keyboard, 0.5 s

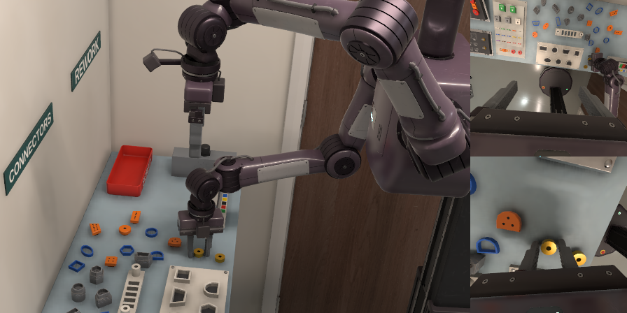R -13 1125 1414, 0 100 0, 98 0 22, 34. L -26 617 1121, 0 100 0, 1 0 100, 110. Base. Camera 1138, 4 51 86, 100 -7 0

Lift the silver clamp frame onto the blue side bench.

R> r17 z4
